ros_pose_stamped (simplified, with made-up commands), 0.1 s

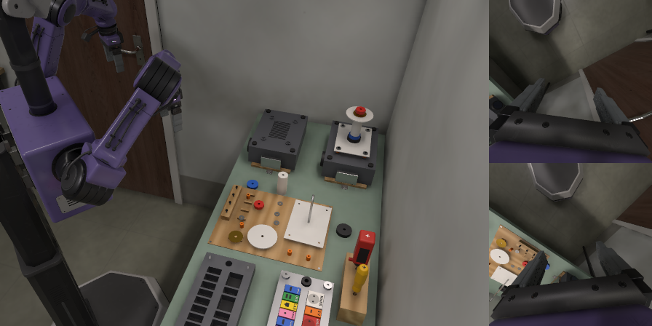R 421 59 275, 0 0 -100, 0 100 0, 94. L 375 432 337, 0 0 -100, 0 100 0, 94. Base. Camera -15 -1022 1092, 42 62 -66, 83 -56 1
right_pose: {position: {x: 0.4207, y: 0.0587, z: 0.2747}, orientation: {x: 0.001, y: 1.000, z: 0.000, w: 0.000}}
right_gripper: {position: 0.0940}
left_pose: {position: {x: 0.3754, y: 0.4323, z: 0.3367}, orientation: {x: 0.000, y: -1.000, z: 0.001, w: 0.000}}
left_gripper: {position: 0.0940}
base: {forward: 0.0000, left: 0.0000, turn_left: 0.000}

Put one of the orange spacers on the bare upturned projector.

right_pose: {position: {x: 0.4207, y: 0.0574, z: 0.2747}, orientation: {x: 0.001, y: 1.000, z: 0.001, w: 0.001}}
left_pose: {position: {x: 0.3753, y: 0.4310, z: 0.3369}, orientation: {x: 0.000, y: -1.000, z: 0.000, w: 0.000}}
base: {forward: 0.0253, left: -0.0015, turn_left: -0.133}
